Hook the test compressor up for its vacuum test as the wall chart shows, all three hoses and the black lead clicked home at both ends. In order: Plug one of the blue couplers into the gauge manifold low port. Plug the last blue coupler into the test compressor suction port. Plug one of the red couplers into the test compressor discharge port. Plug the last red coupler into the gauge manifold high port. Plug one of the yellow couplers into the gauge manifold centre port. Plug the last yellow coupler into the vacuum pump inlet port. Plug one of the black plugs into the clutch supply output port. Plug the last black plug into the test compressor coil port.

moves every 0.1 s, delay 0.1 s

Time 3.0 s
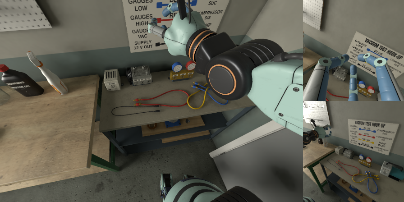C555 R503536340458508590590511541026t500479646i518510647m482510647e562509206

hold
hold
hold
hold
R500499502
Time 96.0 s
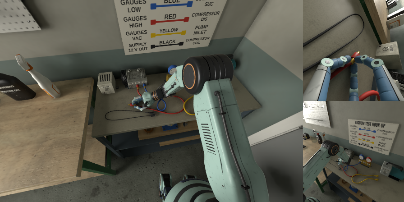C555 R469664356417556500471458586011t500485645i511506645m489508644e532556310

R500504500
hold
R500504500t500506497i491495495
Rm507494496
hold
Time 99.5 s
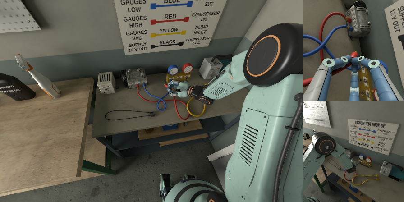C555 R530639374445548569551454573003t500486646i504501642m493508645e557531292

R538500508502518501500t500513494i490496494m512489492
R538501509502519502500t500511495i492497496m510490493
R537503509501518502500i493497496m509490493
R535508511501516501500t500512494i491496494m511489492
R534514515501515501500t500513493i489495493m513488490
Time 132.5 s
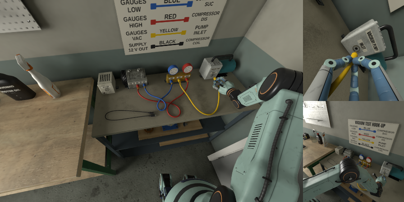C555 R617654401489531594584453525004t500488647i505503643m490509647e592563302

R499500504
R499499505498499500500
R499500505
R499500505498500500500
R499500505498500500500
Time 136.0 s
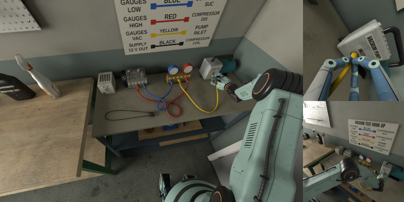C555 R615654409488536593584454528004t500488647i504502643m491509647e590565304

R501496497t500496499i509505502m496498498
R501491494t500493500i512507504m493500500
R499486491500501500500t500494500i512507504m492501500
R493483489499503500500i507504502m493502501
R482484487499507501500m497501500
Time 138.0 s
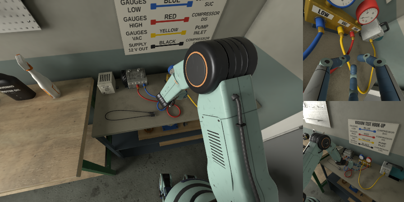C555 R545647372564548560577462449022t500481647i517509646m484510646e524541297

R453503481498518502500
R454503481498518502500
R453503481498518502500
R453503481498518502500
R454503481498518502500
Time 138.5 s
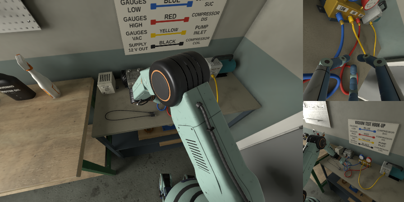C555 R520648360578552535558462428022t500481647i517509646m484510646e507549295

R454503481498518502500
R455505481498518502500
R455508481498518502500
R456510482498518502500
R458511483498517502500
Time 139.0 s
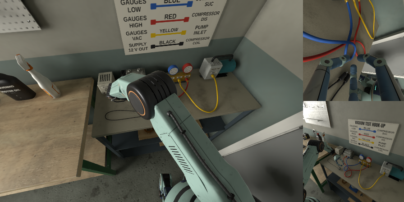C555 R496652348583556505532460414022t500481647i517509646m484510646e493565296

R465510485499514501500
R475508489499511501500
R487505495500507500500
R495502499500503500500
hold
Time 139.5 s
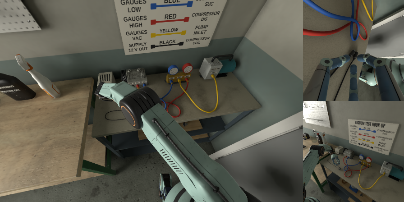C555 R484655343581557490518459410022t500481647i517509646m484510646e487577296

R501500500
hold
hold
R504501500t500505500i496498500m504498500
R508502499
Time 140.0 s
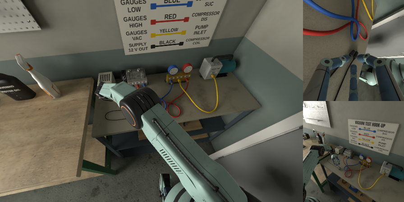C555 R485656343581557490518459410021t500482647i517509646m484509646e488577296

R512503498t500505500m504497500
R514505497t500504500i496498500m504497500
R515506497t500501500i499500500m501499500
R514506498500501500500t500505498i494497497m506497497
R510507498t500501500i498499500m501499500
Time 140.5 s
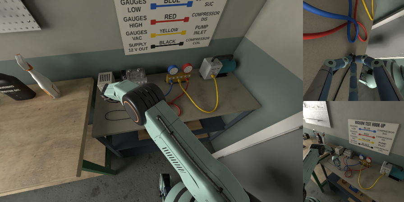C555 R492658341581557490517459410009t500488646i512507646m489506646e491572297

R506507499t500504498i495497497m506497497
R504507500t500508496i491494495m510494494
R504508500t500499501i502501501m499501501
R503506501t500501500i499499500m502499500
R502504504t500499500i500500501m500500501
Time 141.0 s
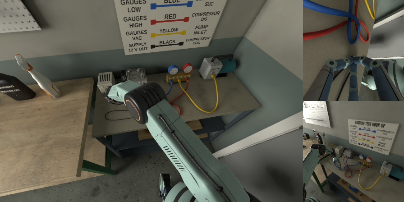C555 R494662341581557490517459410002t500491646i509505645m494505644e491573298

R502503509t500497501i501501502m495501503
R502502512m493501504
R502501512m491500504
R501501509m491499504
R501501505m493498502
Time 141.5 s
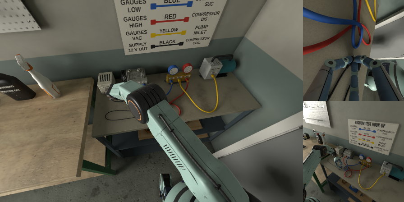C555 R495662346581557489517459410008t500488646i510506647m491508647e492577300

Rm494497501
Rm495496500
Rm496495500
Rt500495500i505503500m491498500
R499500501t500494500m490498499
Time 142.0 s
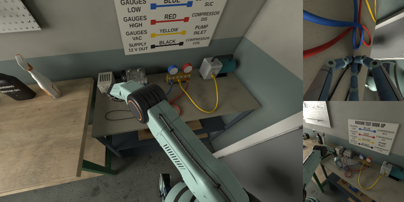C555 R495662346581557489517459410010t500487647i511506647m488509648e492577300

Ri505503500m490498499
R499499501t500497500m495500499
R499499500500500501500t500499500m498501500
R499501500
R499502500m500501500
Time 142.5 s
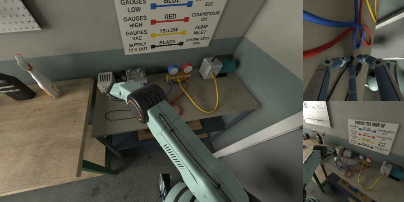C555 R495662347581558490518459410022t500482647i515509647m480508646e492577300

R499502500m502501501
R500503500t500505500i495497500m504500501
Rm509497501
R500502500t500505500i495497500m504498500
R500502500t500501499i498499499m501499499
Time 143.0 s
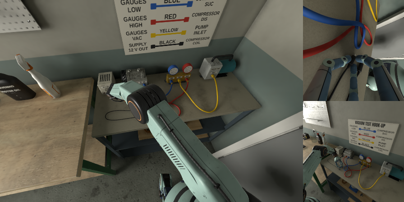C555 R495663347581558490517459410013t500486647i511507647m487509648e492578300

R500503500t500504498i495497497m504496497
Rt500506497i492496495m508494495
hold
R499502499m507492496
Rt500505498
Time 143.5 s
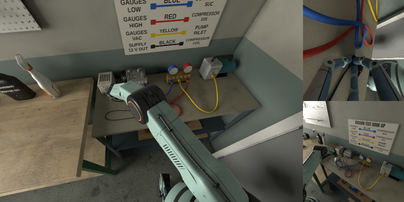C555 R494664347581558490517460410007t500487646i506504644m488509646e492578300

Rm506492496
R500502500
hold
hold
R499497500
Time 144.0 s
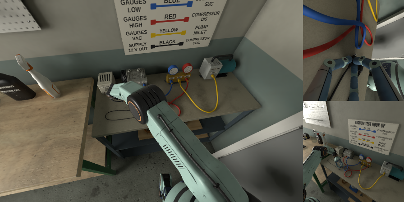C555 R494664347581558490517460410007t500487646i506504644m488509646e492578300

R498492500m505491496
R497484500i499499500
R496479500
R496481500
R497487500
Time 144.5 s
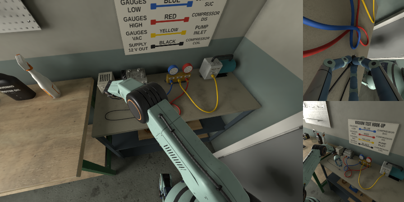C555 R493656347581558490518460410006t500487646i505503643m487508646e492574299

hold
R500499500
R500500500
hold
Rt500506497m506491495
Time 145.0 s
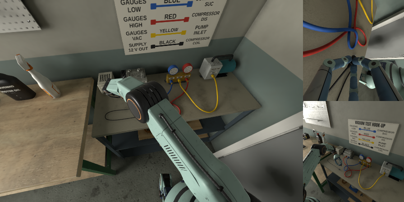C555 R492654347581558490518459410006t500487646i505503643m487508646e492573299

R498499501500497500500
R495497502500493500500
R491495504500489499500i501501500m506492496
R488493506500485500500
R486492506500482500500
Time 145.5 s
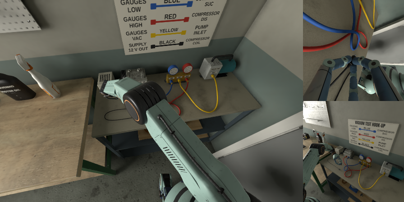C555 R489652349582558502531459414007t500486646i505503643m487507646e490570296

R486492506501482500500i498499499
R486492507501482500500
R487492507500481500500
R486492507500481500500i499500500
R487492506500481500500
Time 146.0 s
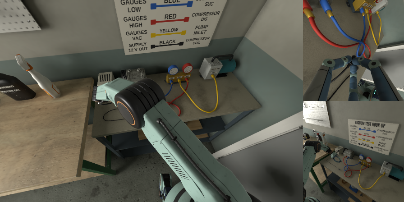C555 R481648354576557531559459430006t500486646i504503643m487507646e488561289

R487491506500481500500
R487492506501482500500
R488494505501482500500
R489494503500482500500
R490495501500482500500
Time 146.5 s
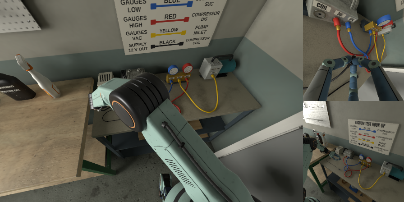C555 R474644357561557555579459455006t500486646i504503643m487507646e490552284

R491496501500481500500i500499500m506493496
R491496501500481500500
R490496501500482500500
R490496501501482500500
R491496501501482500500
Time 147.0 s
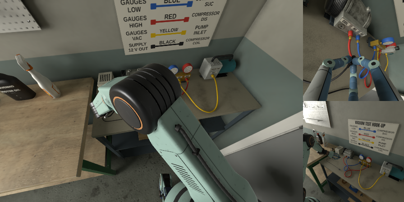C555 R468642358538556573590459485006t500486646i504502643m487507646e494543280

R491496501500481500500
R492496502500481500500
R491496502500481500500
R491496502500482500500
R491496502500482500500
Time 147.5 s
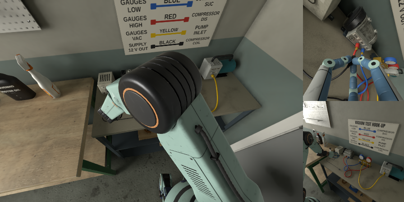C555 R462640360510556582590459517006t500486646i504502643m487507646e500536278

R492496502500482500500
R491495502500481501500
R491496502500481501500i499499499
R491496503500481500500
R491496503500481500500
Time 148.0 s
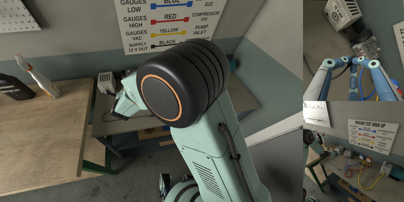C555 R456637361481556581578459547006t500486646i504502643m487507646e508531279

R491495503500481500500
R491496503501481500500
R490496504501482500500
R489496506500483500500
R487497512500484500500
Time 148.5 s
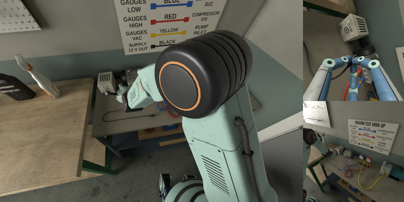C555 R450635362455555570558458570006t500486646i504502643m487507646e514530282

R485499519500486500500
R483499524500487500500
R482499526500488501500
R482500526500489501500
R483500524500490500500
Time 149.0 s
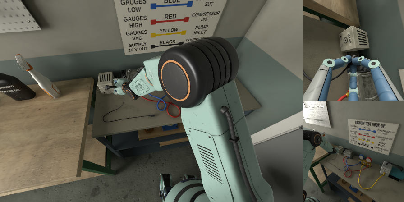C555 R440635375440555558540458582006t500486646i504502643m487507646e514538290

R487499518501493500500
R492499511501495500500
R497500505
hold
hold
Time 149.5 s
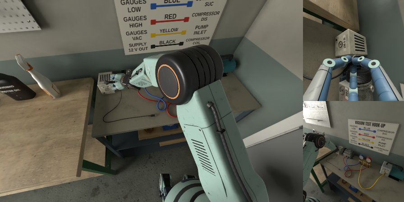C555 R437635380436555553534458584006t500486646i504502643m487507646e513542294

hold
R497502502500498501500i500498499m505494497
R493504504501496502500
R490506506502495504500
R489507507502494505500
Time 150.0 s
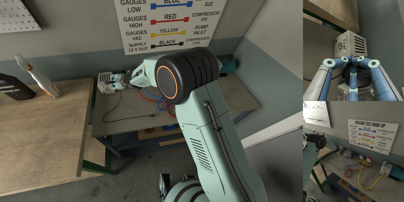C555 R434636382432552551531458585006t500486646i504501642m487507646e513545296

R492507505502495503500
R495506504
R497505502501499501500t500507496i499500500m506493496
R499504501t500506497m504495497
R500504500t500502499i499500500m501498499
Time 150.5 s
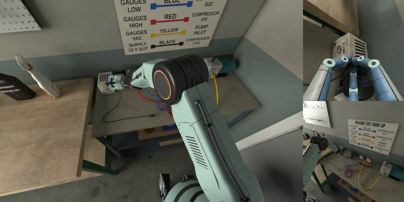C555 R431639384427549548528457586006t500487646i505501643m487508646e512550299

R501505500500501500500t500498500i501500500m499500500
R501507501500501501500t500496500i503501500m497501500
R501508501500501501500
R501507501t500498500
R501507500501501500500m500499500
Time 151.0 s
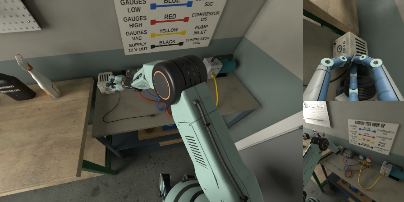C555 R431641384427547550530457585015t500483646i511504644m484509646e511551300

Ri496498498m500499500
hold
Ri493497497
Ri492497496
Rt500504500i501503501m504499500
